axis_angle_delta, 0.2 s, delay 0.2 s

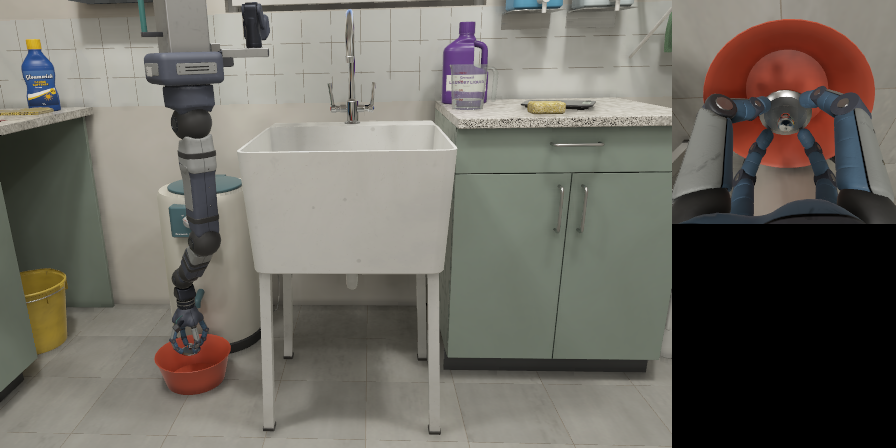R -22 190 148, 0 0 -100, -11 99 0, 49, tips 0 -31 146, 37 -2 147, 3 34 146, -32 1 146. Base. Camera -465 -1501 1097, 50 81 -30, 85 -53 -2

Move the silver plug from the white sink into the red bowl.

position: 0.0 0.0 -3.7; gripper: 3.5; thumb: 0.0 2.1 -0.9; index: -3.5 0.2 -1.6; middle: -0.2 -3.2 -1.5; ring: 2.9 -0.1 -1.5
base: 0.0 0.0 0.0
